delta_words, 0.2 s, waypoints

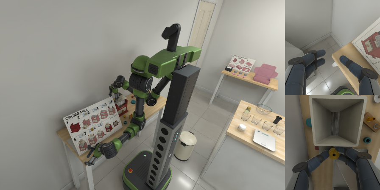R -187 809 1151, -1 100 0, 83 0 -55, 14, tips 0 -15 144, 12 15 146, -12 17 146. L -268 936 604, -63 77 -12, -19 0 98, 32, tips 0 25 145, 12 -24 146, -12 -24 147. Base. Camera 981, 6 53 84, 99 -11 0

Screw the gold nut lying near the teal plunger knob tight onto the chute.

R right 0 cw 22 close 14t500511495i500493497m500487496 L right 0 tipaway 0 close 1t500500500i500500500m500500500 B500500500
